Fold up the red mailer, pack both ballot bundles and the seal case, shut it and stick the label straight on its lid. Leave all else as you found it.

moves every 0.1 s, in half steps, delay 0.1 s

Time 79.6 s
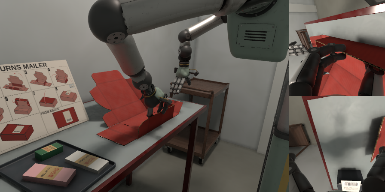C516 R561578569504600506444507418127t500398625i523609622m500600630r477600630e616467585 L524584488541570559447571453049t500580642i523509631m500514633r477426647e480495382

Ri500495504m500503498r500501499
Ri500499500
hold
Ri500507493
Rt500503503i500505495m500496503r500497502
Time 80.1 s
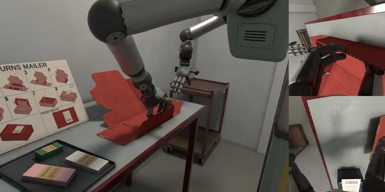C516 R562577570502600503444504417127t500398625i523599633m500603628r477601629e620467585 L524584488541570559447571453049t500580642i523509631m500514633r477426647e480495382

Rt500512511i500494504m500487510r500489509
Rt500521517i500482512m500480514r500482513
Rt500523516i500481511m500480512r500481512
Rt500518512i500488506m500482510r500482510
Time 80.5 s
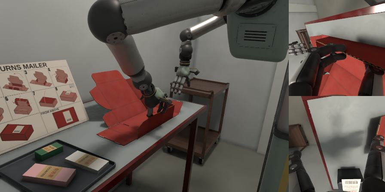C516 R562577570502600503444504417127t500410636i523585642m500588639r477588639e620467585 L524584488541570559447571453049t500580642i523509631m500514633r477426647e480495382

Ri500497501
Ri500502498r500494503
Ri500504497m500498501
Ri500504497
